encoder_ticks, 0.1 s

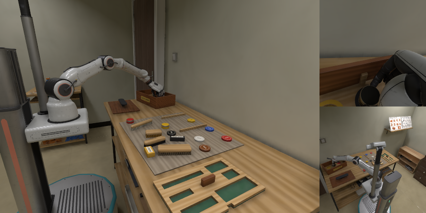R joints -31 61 50 -52 47 83, 853 402 50, 19 30 -93, 85 -53 0, 27, tips 21 34 176, 21 100 178, 9 64 89, -15 61 79, -31 59 72. Torso joints 478. Base. Camera 203 -1056 440, 40 87 -29, 91 -41 1
1692,2745,2622,1458,2582,2992,27,21,34,176,21,100,178,9,64,89,-15,61,79,-31,59,72,478,0,0,2048

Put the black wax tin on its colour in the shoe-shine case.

1692,2746,2626,1456,2576,2998,12,22,47,174,23,86,175,9,64,89,-15,61,79,-30,59,73,478,0,0,2048
